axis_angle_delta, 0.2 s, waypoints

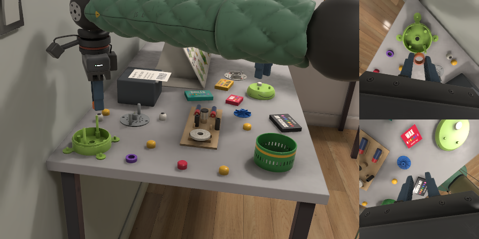R 575 -150 118, 0 0 -100, -74 -67 0, 28. L 1000 48 107, -1 0 -100, 28 -96 0, 24. Camera 862 858 474, -6 -89 -45, -100 4 4

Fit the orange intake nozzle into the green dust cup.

right position: 0.0 0.0 0.0
left position: 1.6 1.5 -1.1; rotation: 0.27 -0.17 0.95 1.6; gripper: 0.1
